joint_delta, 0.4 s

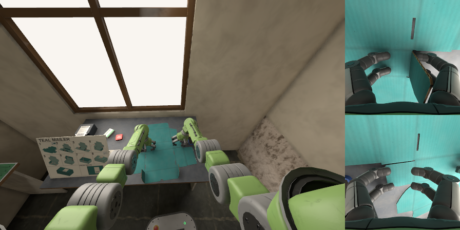R joints 1 41 7 22 46 -86 -74, 614 -126 17, 0 34 -94, -1 94 34, 38, tips 19 -29 130, 18 24 129, -18 25 129, -18 -26 129. L joints -8 41 8 20 24 -81 -59, 613 123 1, 1 -1 -100, -1 100 -1, 45, tips 18 30 130, 18 -31 131, -18 -32 131, -18 30 131. Torso joints 797. Base. Camera 113 -12 867, 70 -10 -71, -14 -99 0

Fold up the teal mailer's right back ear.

R488505499499456506523507t500500501i500506502m500505501r500497501 L497515477491488516502507i500493504m500497503r500500500
